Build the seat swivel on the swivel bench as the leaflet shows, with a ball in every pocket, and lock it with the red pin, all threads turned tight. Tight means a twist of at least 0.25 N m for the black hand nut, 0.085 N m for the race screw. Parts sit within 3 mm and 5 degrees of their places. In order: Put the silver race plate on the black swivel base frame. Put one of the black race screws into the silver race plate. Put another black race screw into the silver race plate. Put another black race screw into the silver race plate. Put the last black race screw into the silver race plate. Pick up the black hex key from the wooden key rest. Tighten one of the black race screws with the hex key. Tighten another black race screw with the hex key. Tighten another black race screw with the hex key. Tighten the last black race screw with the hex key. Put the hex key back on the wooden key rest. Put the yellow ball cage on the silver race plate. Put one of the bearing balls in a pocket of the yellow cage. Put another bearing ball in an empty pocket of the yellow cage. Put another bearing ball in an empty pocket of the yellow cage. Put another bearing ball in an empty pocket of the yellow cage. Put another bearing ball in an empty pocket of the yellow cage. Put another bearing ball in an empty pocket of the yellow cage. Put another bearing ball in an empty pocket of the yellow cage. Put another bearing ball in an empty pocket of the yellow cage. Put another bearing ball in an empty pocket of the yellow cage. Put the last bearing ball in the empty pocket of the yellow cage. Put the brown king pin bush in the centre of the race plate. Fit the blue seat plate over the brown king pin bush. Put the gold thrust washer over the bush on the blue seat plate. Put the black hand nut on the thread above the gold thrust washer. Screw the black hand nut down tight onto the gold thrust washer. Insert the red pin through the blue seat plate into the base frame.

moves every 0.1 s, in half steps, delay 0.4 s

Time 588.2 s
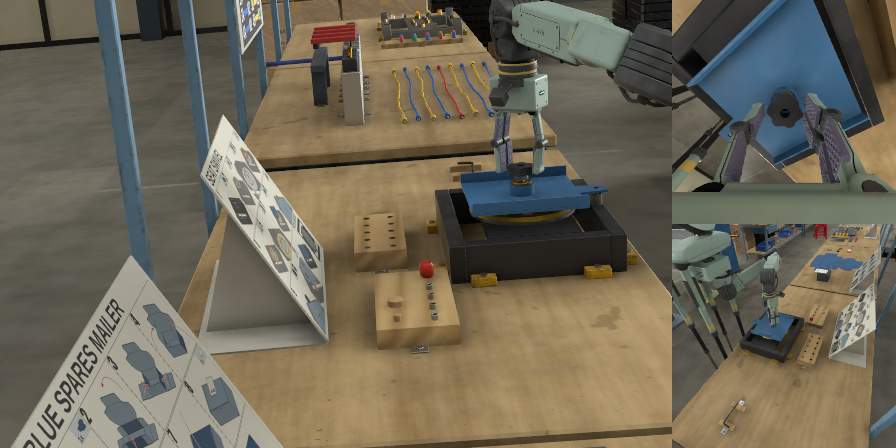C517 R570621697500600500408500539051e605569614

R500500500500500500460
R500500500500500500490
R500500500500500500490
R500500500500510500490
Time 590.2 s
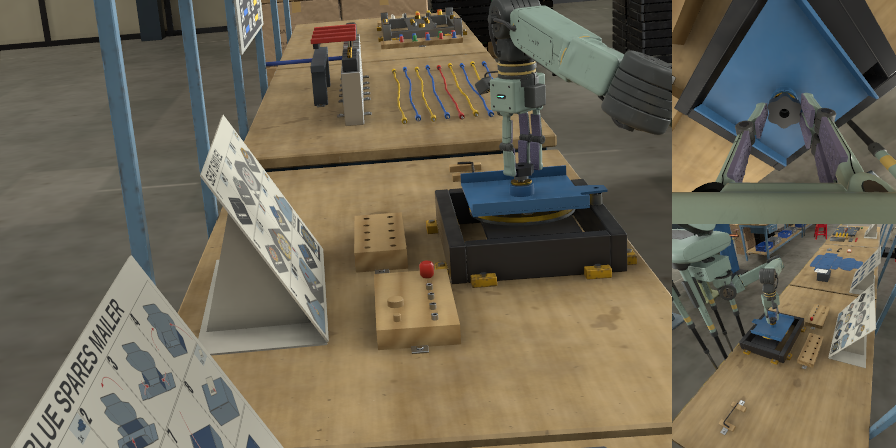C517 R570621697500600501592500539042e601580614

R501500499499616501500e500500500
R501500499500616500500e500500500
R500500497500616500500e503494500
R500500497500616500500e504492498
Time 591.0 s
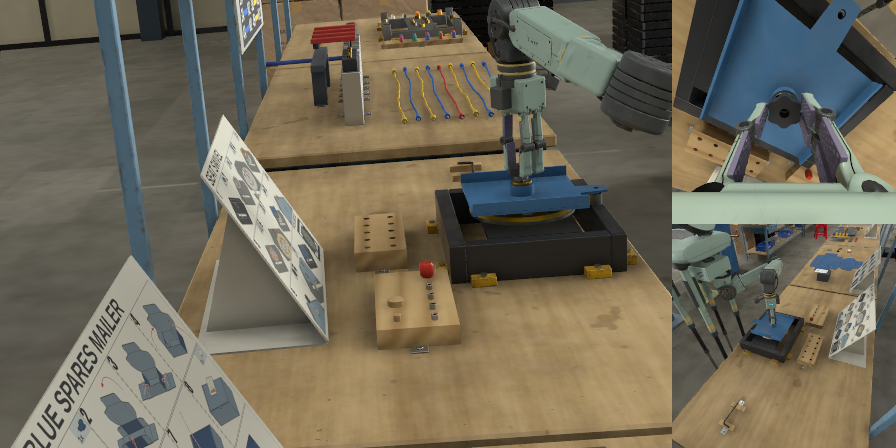C517 R570621697501600500533500406042e601579614

R499500499500568500500
hold
hold
R500500500500500500500
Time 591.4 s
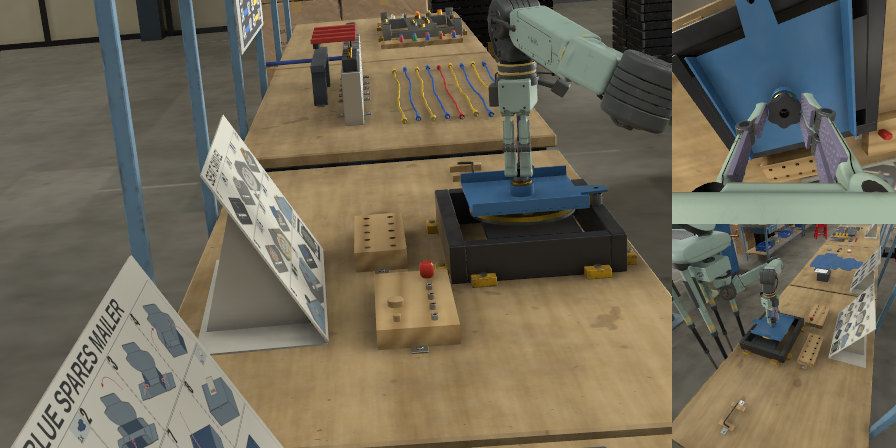C517 R571622697500600499449500414042e599581614

R500500500500500500510
R500500500500500500509
hold
hold
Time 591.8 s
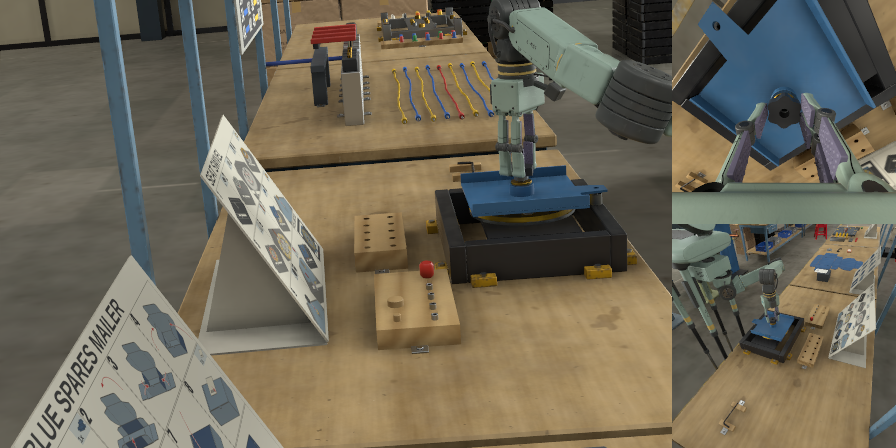C517 R571622697500600499433500426042e599582615

R500500500500492500500
R500500500500452500500
R500500500500408500500e521458495
R500500500500388500500
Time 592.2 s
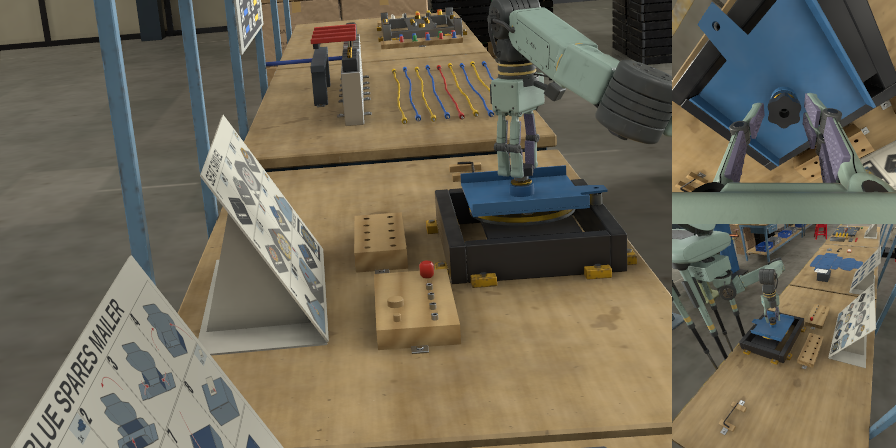C517 R571622697500600499433500426051e599582615

R500500500501386501500
R499500499501384501500e520466499
R499498499500384500500e510482501
R500500500500386500500e499504499
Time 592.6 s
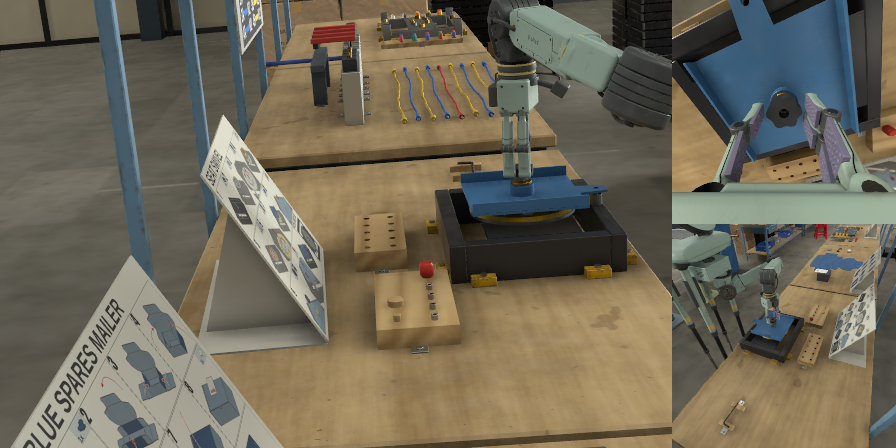C517 R571622697500600499494500400051e602575614

R500500500500384500500e499504499
R500500500500384500500e501500499
R500500500500384500500e501500499
R500500500500384500500e504494498
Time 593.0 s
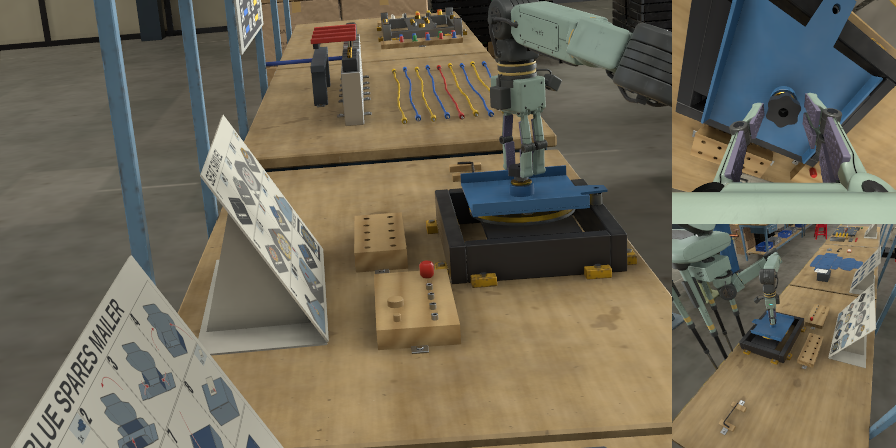C517 R570622697500600500565500424051e604571614

R500500500500384500500e501500499
R500500500500382500500e503496500
R499500499500384500500e501500499
R499500499500384500500e496510499
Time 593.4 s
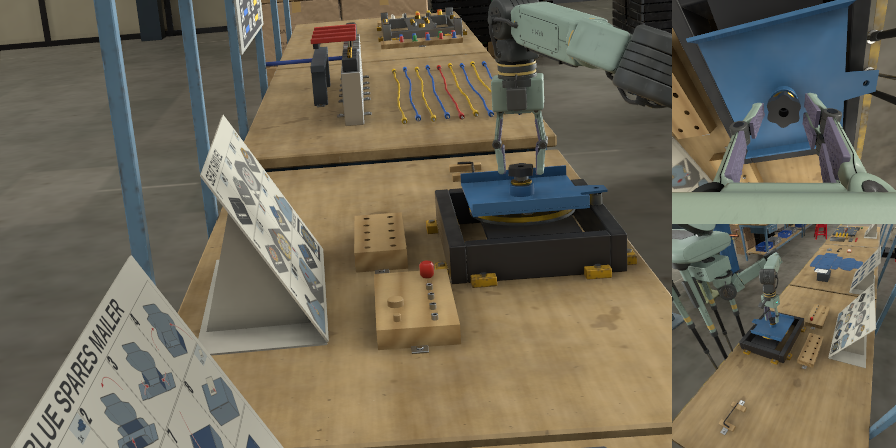C517 R570622697500600500599500512051e605570614

R500500500500382500500e500502500
R501500501500384500500e500500500
R501500499499386501500e500496503
R501500499500386500500e500500500
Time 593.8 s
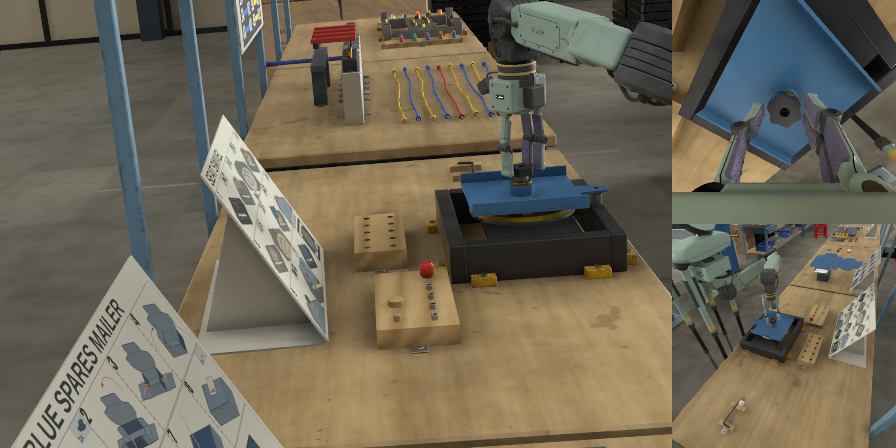C517 R570622697500600500563500577051e605571614

R500500500500384500500e500500500
R500500500500384500500e499500501
R500500500500382500500e497504500
R501500501500384500500e503492503
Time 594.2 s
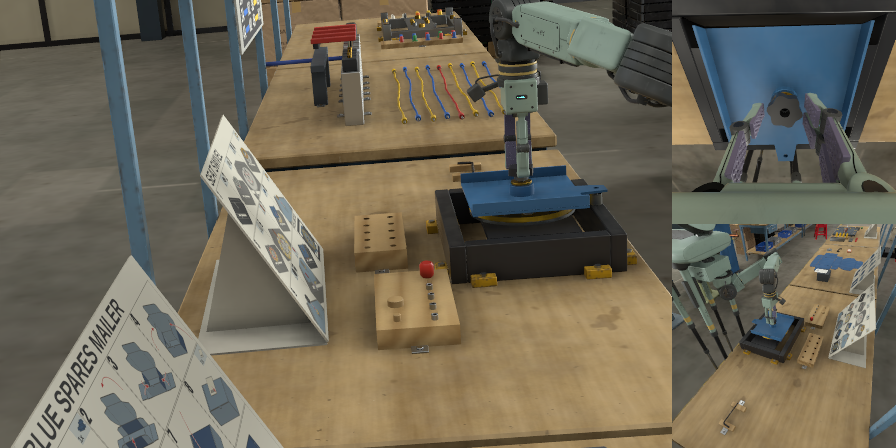C517 R571622697500600500471500596051e605570614

R501500501500392500500e500496503
R500500500500432500500
R500500500501476499460
R500500500500496500460
